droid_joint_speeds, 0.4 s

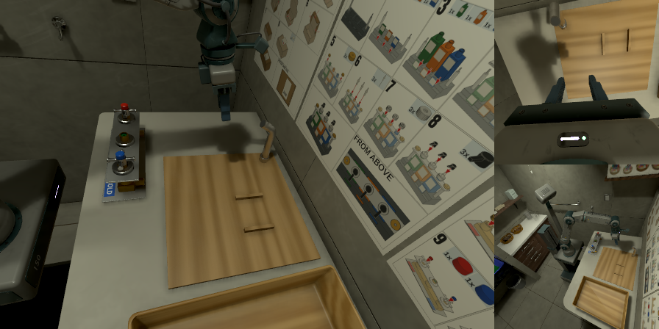R joints -15 19 -3 86 -3 64 18, 598 105 1106, 20 -3 -98, -8 -100 1, 47. Torso joints 479. Base. Camera 447 -379 1432, 33 63 -70, 94 -28 19

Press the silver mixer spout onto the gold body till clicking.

[0.03, 0.30, 0.00, -0.42, 0.02, 0.12, -0.01, 0.58, 0.000, 0.000, 0.000, 0.000]
